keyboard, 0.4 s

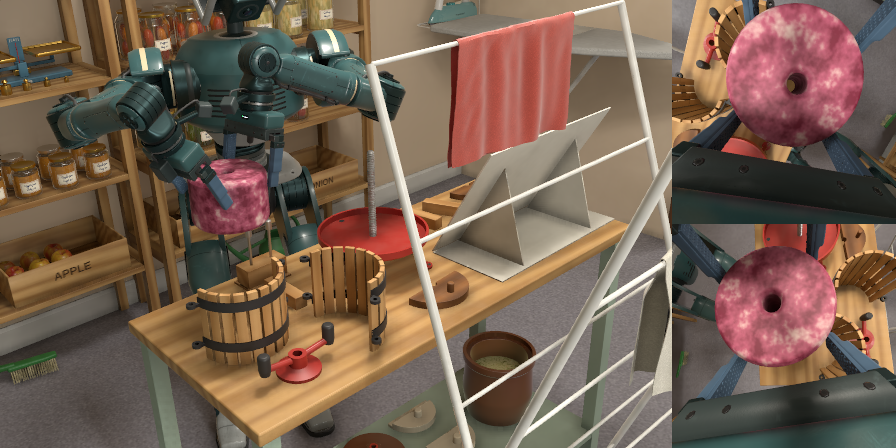R -260 503 1233, 31 88 36, 75 1 -66, 110. L -185 500 1319, -15 98 -15, -75 -1 66, 110. Base. Camera 768, -2 42 91, 100 5 0

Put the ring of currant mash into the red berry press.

R> d44 r67 w24 L> d45 r67 w24
